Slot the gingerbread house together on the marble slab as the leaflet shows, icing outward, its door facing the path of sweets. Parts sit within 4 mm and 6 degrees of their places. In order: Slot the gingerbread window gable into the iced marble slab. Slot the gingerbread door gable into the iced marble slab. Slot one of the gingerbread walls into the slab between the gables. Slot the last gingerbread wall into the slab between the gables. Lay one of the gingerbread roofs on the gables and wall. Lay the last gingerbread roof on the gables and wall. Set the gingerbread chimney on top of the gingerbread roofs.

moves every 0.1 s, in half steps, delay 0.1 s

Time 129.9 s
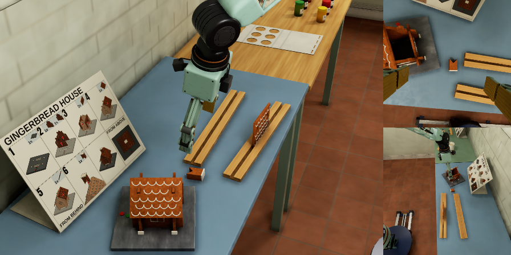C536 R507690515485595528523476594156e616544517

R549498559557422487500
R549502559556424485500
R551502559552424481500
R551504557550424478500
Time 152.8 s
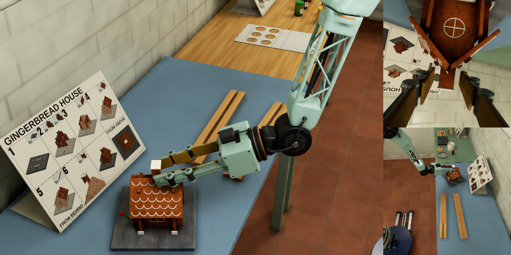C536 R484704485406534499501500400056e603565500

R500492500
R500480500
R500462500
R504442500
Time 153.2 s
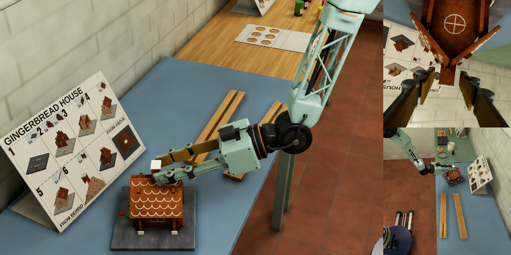C536 R484700485406534499501500400056e605562501

R516418499
R528402499
R532404499
R528420501
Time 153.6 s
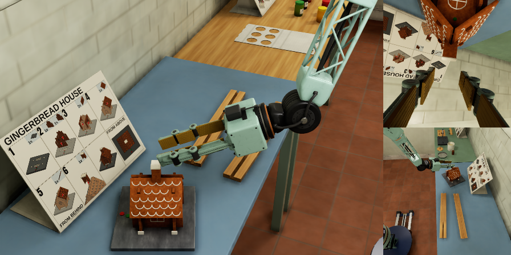C536 R489680485406534499501500400056e616547504

R518448500
R506466499
R500486500
hold
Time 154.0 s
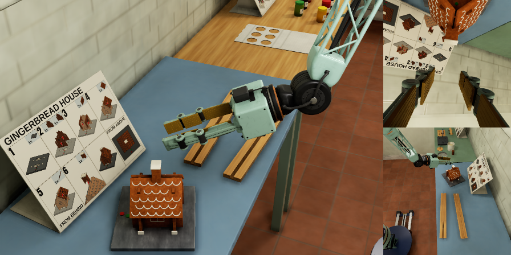C536 R491674485406534499501500400056e622541506

hold
hold
hold
hold
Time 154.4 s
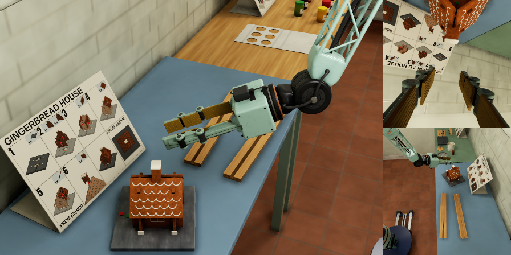C536 R491674485406534499501500400056e622541506

hold
hold
hold
hold
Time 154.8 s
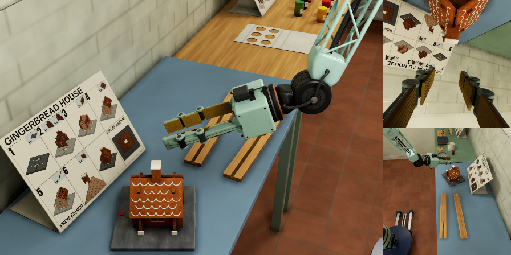C536 R491674485406534499501500400056e622541506

hold
hold
hold
hold
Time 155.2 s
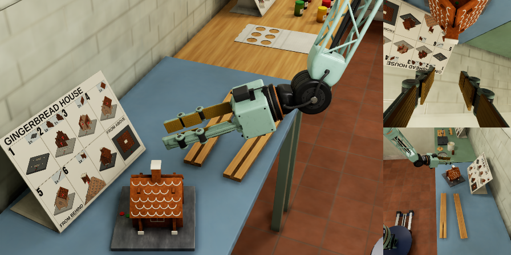C536 R491674485406534499501500400056e622541506

done
